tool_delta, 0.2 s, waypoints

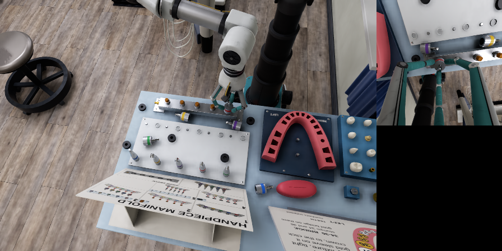R 85 807 479, 0 100 0, -64 0 77, 30, tips 0 -20 199, 19 11 200, -19 10 200. Base. Camera 868, -7 89 45, 100 8 0

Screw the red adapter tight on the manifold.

R500499503500500494499t500504500i501500500m501501499 B500500500
